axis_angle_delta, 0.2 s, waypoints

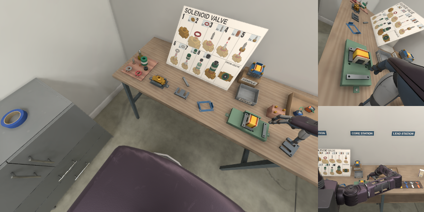R 492 -306 770, -1 -1 -100, 57 82 -1, 81, tips 13 -8 104, 20 87 105, 6 87 105, -8 34 55, -18 33 50. Base. Camera 107 32 1237, 42 26 -87, 53 -85 0

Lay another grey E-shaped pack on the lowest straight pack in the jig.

position: -0.6 -6.0 -2.1; rotation: -0.01 0.00 -1.00 57.5; thumb: 0.0 0.0 0.0; index: 0.0 0.0 0.0; middle: 0.0 0.0 0.0; ring: 0.0 -0.1 -0.1; little: 0.0 0.0 0.0
base: 0.0 0.0 0.0
